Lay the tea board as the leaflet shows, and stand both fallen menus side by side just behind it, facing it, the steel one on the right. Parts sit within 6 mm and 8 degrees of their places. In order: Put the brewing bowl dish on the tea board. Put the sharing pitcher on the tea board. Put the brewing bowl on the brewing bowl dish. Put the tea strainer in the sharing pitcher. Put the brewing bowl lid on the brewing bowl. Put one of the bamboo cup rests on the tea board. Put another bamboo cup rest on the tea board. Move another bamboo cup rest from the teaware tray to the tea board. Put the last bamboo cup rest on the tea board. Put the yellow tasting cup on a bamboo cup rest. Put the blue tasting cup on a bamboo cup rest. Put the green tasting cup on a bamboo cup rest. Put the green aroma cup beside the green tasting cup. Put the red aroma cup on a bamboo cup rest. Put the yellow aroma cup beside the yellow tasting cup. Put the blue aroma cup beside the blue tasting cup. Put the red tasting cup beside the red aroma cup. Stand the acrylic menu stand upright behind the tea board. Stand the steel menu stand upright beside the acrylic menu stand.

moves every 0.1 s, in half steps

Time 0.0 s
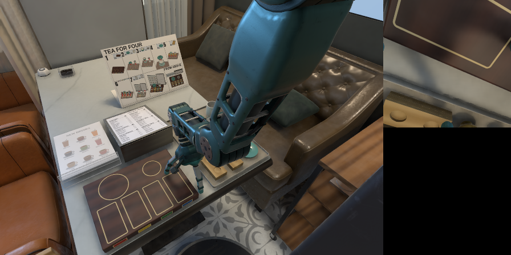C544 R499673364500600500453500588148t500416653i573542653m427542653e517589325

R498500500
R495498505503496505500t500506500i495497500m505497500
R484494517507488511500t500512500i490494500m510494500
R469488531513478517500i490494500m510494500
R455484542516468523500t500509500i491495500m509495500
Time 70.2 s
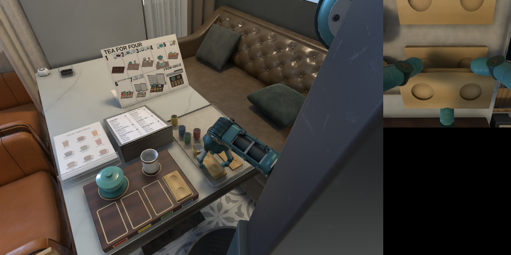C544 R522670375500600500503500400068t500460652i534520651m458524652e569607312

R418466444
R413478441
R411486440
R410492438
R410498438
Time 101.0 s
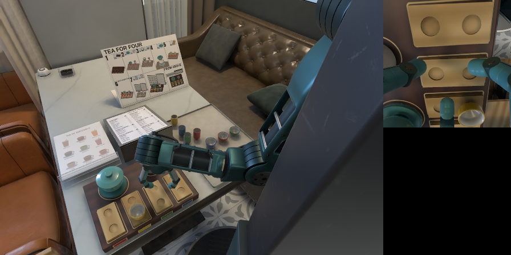C544 R478659349499600499496499400055t500464652i531518652m469518653e543607325

R564500581501514498500
R566500580502516500500
R566500580502516500500
R566500580502514500500
R564500583502514500500
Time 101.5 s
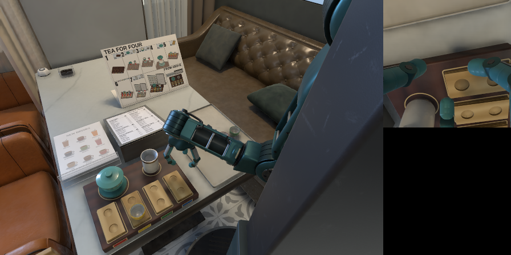C544 R496659371500600499483499402055t500464652i531518652m469518653e552608326

R566502580502516500500
R564502581502516500500
R564504583502516500500
R564508583502514500500
R561518579501514498500
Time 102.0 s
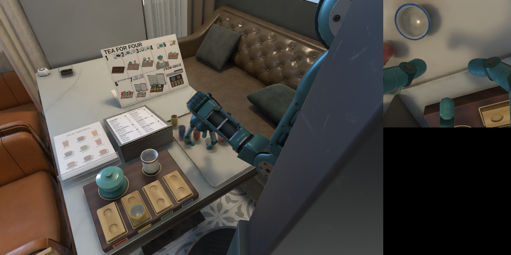C544 R514660394499600499468499405055t500464652i531518652m469518653e553608329

R558526574501514498500
R543534555502510500500
R525536533502506500500
R508524515
R501508504
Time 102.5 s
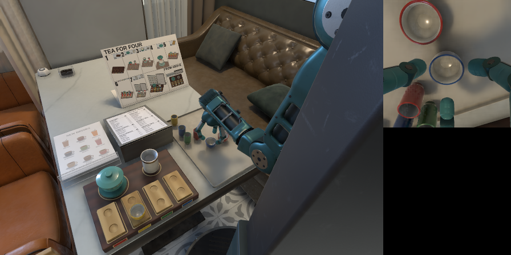C544 R524668406500600499461499408055t500464652i531518652m469518653e551608334

hold
hold
R500520500
R498538500
R498540500
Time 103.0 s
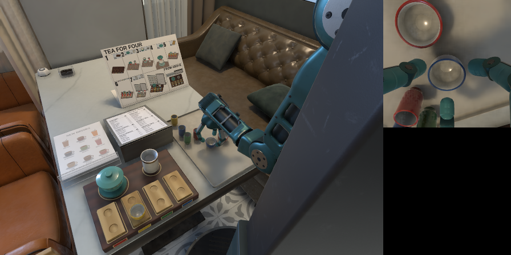C544 R524673406500600499461500408055t500464652i531518652m469518653e551608334

R500532500
R500518500
hold
hold
R500500500t500503500i498499500m503499500
Rt500508500i493496500m507496500
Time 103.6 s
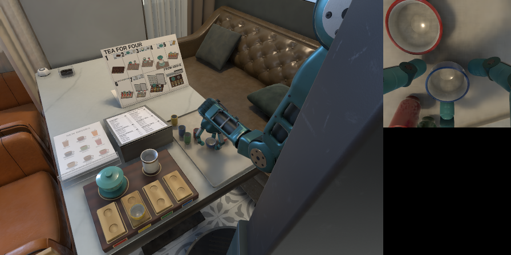C544 R524677406500600500461500408055t500465652i531518652m469518653e551608335

Rt500501500i498499500m502499500
Rt500505499i493496498m507496498
Rt500503500i497498500m503498500
Ri496498500m504498500
Rt500501500i499499500m502499500
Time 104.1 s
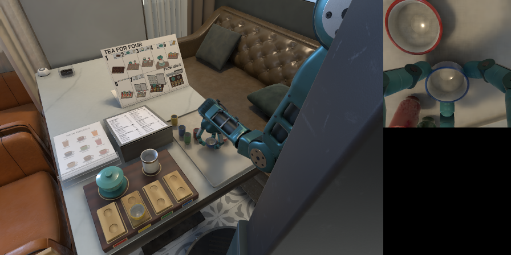C544 R524677406500600500461500408044t500470653i526515653m474515653e551608335

Rt500503498i494497497m506496497
Rt500507497i490494496m511494496
Rt500508497i489494496m511494496
hold
hold
R496478493
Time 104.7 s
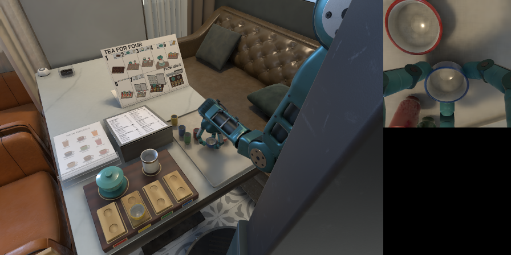C544 R524677406500600500461500408042t500470652i525514652m475514652e551608335

R489458480500498500500
R479452456500496500500
R467456434500494500500
R460466421500494500500
R456476416500494500500
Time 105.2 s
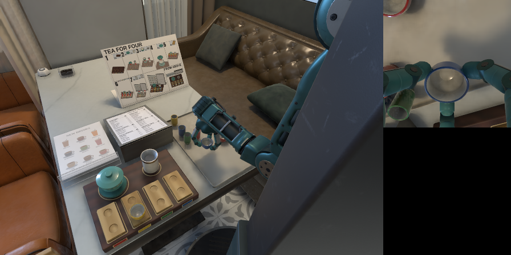C544 R517666393500600501464501407042t500470652i525514652m475514652e554608327

R456484414498492500500
R456490414498492500500
R456494414498494500500
R455496412498494500500
R455496412498492500500
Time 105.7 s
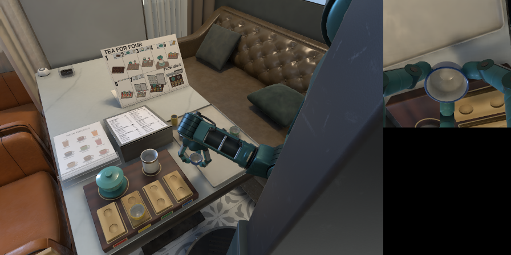C544 R506663372500600501470501405042t500470652i525514652m475514652e559609323

R456498414498492500500
R454500417498494500500
R457504420496494501500
R468510440496494501500
R480514460
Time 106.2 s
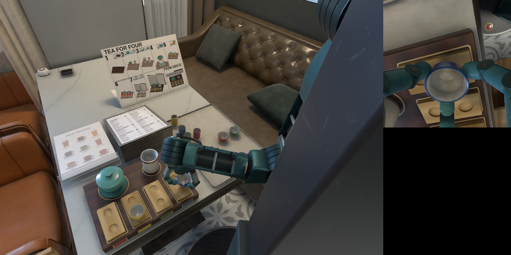C544 R494663348500600501477501403042t500470652i525514652m475514652e555609324

R489510480
hold
hold
hold
R500510500
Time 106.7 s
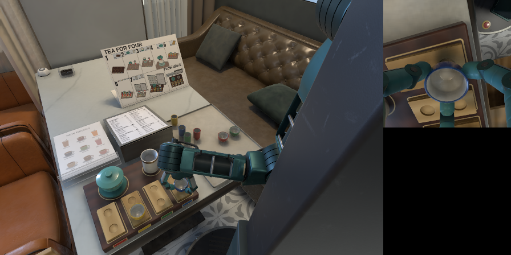C544 R492665346500600500477500403042t500470652i525514652m475514652e554608324

R500520500
R500522500
R500518500t500505498i493496497m507496497
R500510500t500502499i498499499m503499499
Rt500499500i501500500m499500500
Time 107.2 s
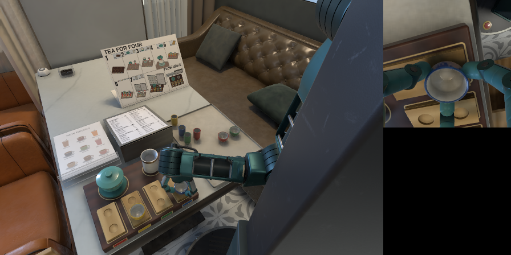C544 R492669346500600500477500403042t500470652i525515652m475515652e554608324

Rt500499500i501501500m499501500
Rt500498500i501501500m498501500
Rt500497500i502501500m498501500
Rt500497500i503502500m497501500
hold
Rm498501500
Rt500499500i502501500m498501500
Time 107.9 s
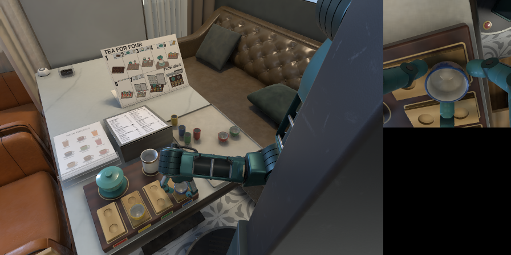C544 R492669346500600500477500403052t500466652i530517652m470517652e554608324

hold
hold
hold
R500476500t500499500
R503452505
R516434521500504500500
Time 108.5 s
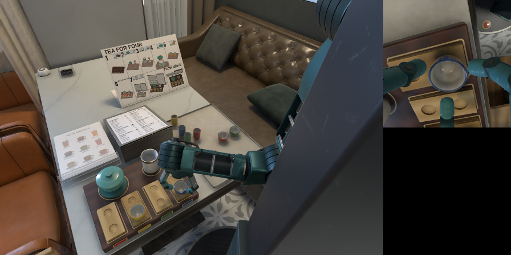C544 R493662347500600500477500403054t500464652i531518652m469518652e555609324

R531428540500510498500
R543436557500514498500
R552448567502518500500
R558462574502520500500
R559470578500520500500
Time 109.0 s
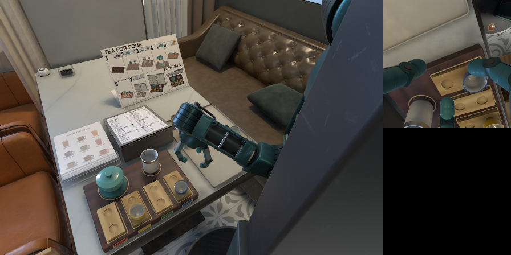C544 R506648364499600499462499407055t500464652i531518652m469518652e558609323

R559478580501520498500
R561482579501520498500
R562486581502520500500
R560488582502520500500
R562492581501522498500
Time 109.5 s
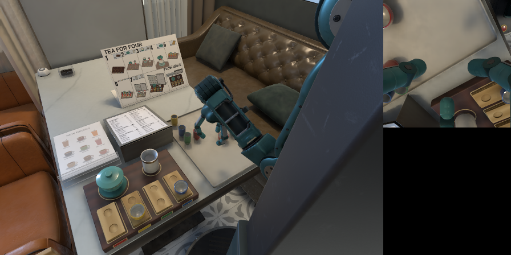C544 R523643385499600499445499416055t500464652i531518652m469518652e556609325

R562494583501522498500
R562496583502520500500
R562498583502520500500
R560500584501522498500
R560500584501522498500
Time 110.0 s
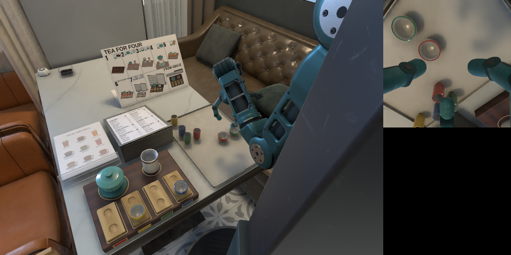C544 R540642408500600499430499429055t500464652i531518652m469518652e551607337

R560500582502520500500
R558500576502518500500
R546500561501516498500
R532498544501512498500
R516498523
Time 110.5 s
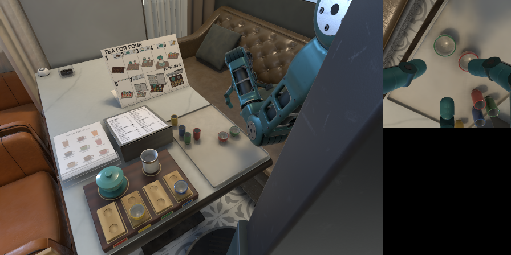C544 R552642424500600499420499440055t500464652i531518652m469518652e551604351

R506500507502502500500
hold
hold
R498504500
R498514500e500516498
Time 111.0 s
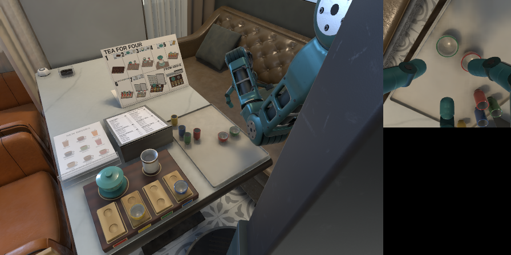C544 R553643424500600500420500440055t500464652i531518652m469518652e551604352

R500530500e500532498
R500544500e501542498
R500552500e501542496
R500548500e501542498
R500542500e500542498
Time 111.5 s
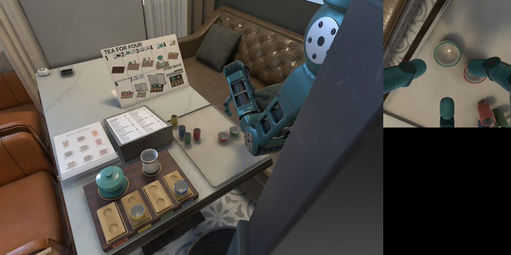C544 R553655424500600500420500440055t500464652i531518652m469518652e551614351

R500538500e500542500
R500538500e500542500
R500540500e500542500
R500542500e500542500
R500538500e500542500
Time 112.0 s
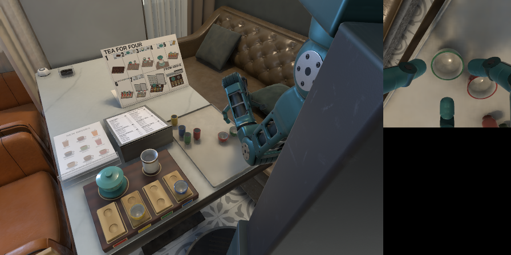C544 R553666424500600500420500440055t500464652i531518652m469518652e551625351

R500524500e500536502
R500508500
hold
hold
hold
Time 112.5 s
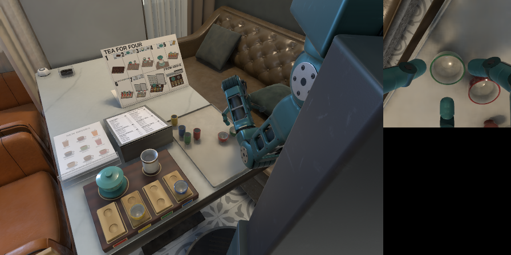C544 R553668424500600500420500440055t500464652i531518652m469518652e551630352

R500522500
R500540500
R500542498
R500534498
R500520500
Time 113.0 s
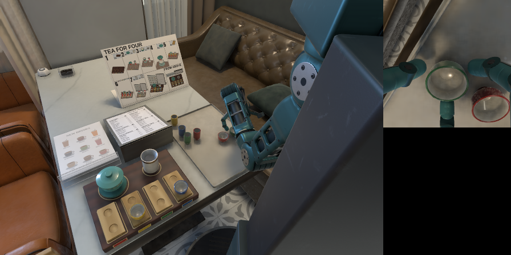C544 R552677424500600500420500440055t500464652i531518652m469518652e552630350

R500508500
hold
Rt500502500i498499500m502499500
Rt500507500i493496500m507496500
Rt500510500i492495500m504498500
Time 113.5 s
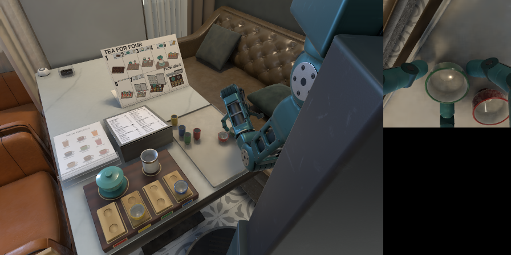C544 R552677424500600500420500440047t500468652i527516652m472516652e552630350

Rt500504500i496498500m504498500
Rt500499500i500500501m501500500
Rt500502499i496498498m505497498
Rt500506498i491495497m509495497
Rt500509497i489493495m512493495
Rm511494496
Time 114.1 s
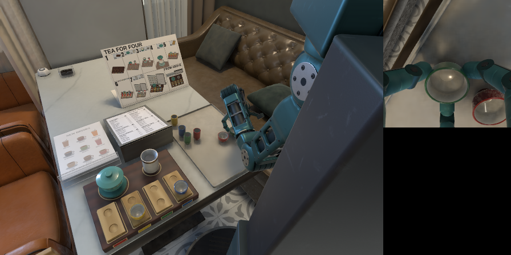C544 R552677424500600500420500440041t500471652i525514652m475514652e552630350

Ri490494496
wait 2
R494472491500496500500
R485448481500492500500
R468440463500482500500
R450444442500474500500
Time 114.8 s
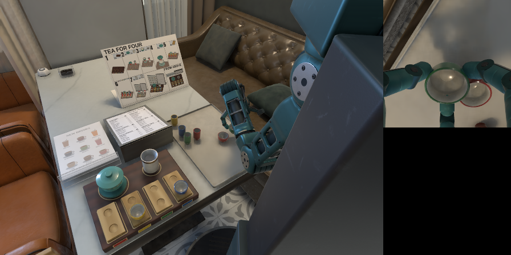C544 R549668420500600500425500434041t500471652i525514652m475514652e551631347

R439454431500468500500
R436466425498466500500
R433474424498466500500
R433480422498466500500
R432486420499464502500
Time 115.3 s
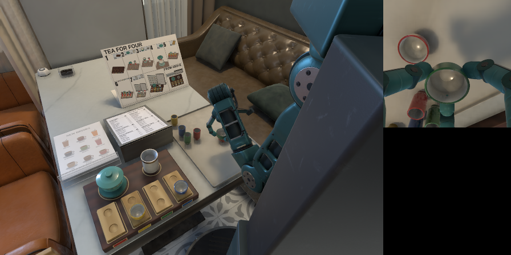C544 R531659400501600501448501414041t500471652i525514652m475514652e551634334

R431490421499464502500
R431492421498464500500
R431494421498464500500
R431494421498464500500
R432496420498464500500
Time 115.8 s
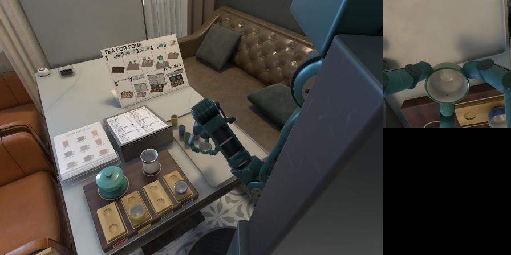C544 R513657378501600501480501402041t500471652i525514652m475514652e553635327

R431498421499464502500
R431500421499464502500
R430500419498464500500
R428502419498464500500
R429506421498464500500
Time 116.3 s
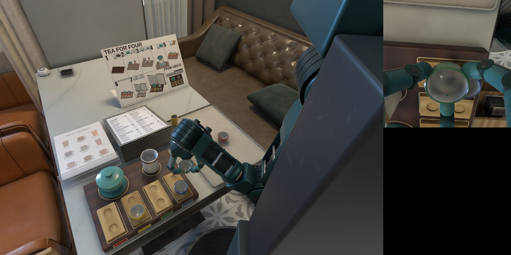C544 R494656356501600501514501401041t500471652i525514652m475514652e550634325

R429510421496464501500
R431518422497464503500
R436526427499466502500
R453534446498476500500
R469536467498486500500
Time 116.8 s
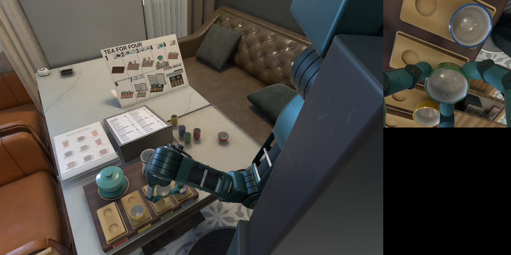C544 R478662337501600501543500410041t500471652i525514652m475514652e544634323

R486524485499492502500
hold
R500502500
hold
R500502500
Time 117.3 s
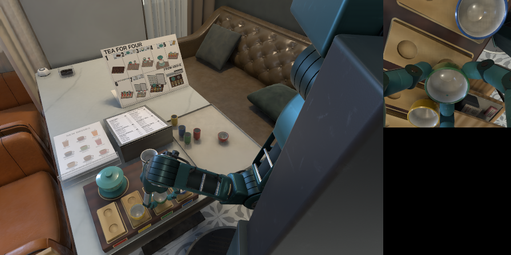C544 R476665335500600500546500411041t500471652i525514652m475514652e545634323

R498510500
R498520500
R498522500
R500518500t500506498i493496497m508496497
R500510500t500502499i498499499m503499499
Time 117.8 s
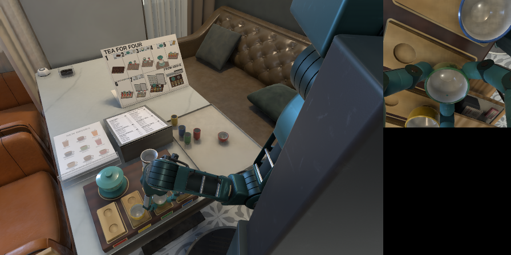C544 R475669335500600500546500411041t500471652i525514652m475514652e546634323

Rt500499500i501500500m499500500
Rt500498500m499501500
Rt500498500i501501500m498501500
Rt500498500i502501500m498501500
Rt500497500i503502500m497502500
Ri503502500
Rt500498500
Rt500498500i502501500m499501500
hold
Rt500499501
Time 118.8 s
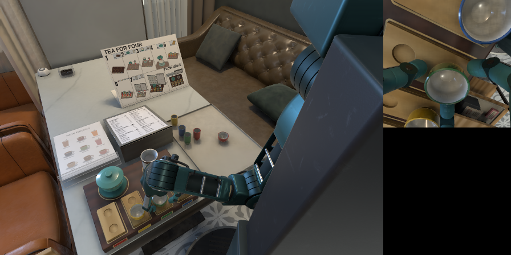C544 R475670335500600500546500411054t500465653i531518652m470517652e546634323

hold
Rm499500500
hold
R500496500
R500474500
R501452506500502500500t500503500i498499501m502499501
R511452534500510500500t500506500i497498501m503498501
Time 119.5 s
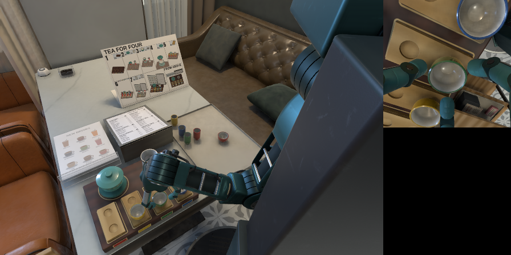C544 R476664336499600500545500411054t500465653i530518652m470518652e544634323

R519466565500518498500i496498500m504498500
R526482586500522498500t500505500i495497500m505497500
R528494596502524500500t500503499i495497499m505497499
R529500598502526500500t500506498i492495497m508495497
R529500598502526500500t500501500i499499500m501499500
